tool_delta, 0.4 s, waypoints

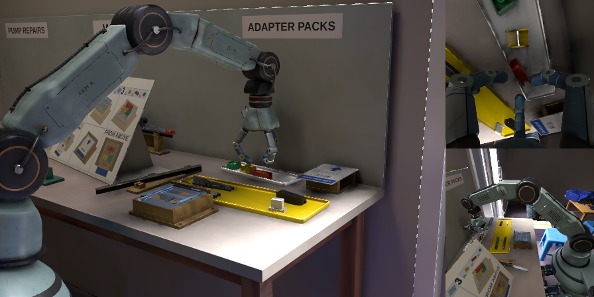R 89 368 1317, -1 100 -1, 99 0 -12, 40, tips 0 -30 136, 23 14 131, -24 14 131. Base. Camera 414, -1 24 97, 100 3 0

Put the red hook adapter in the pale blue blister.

R500500503500501500504t500499497i502501501m497501501 B500500500
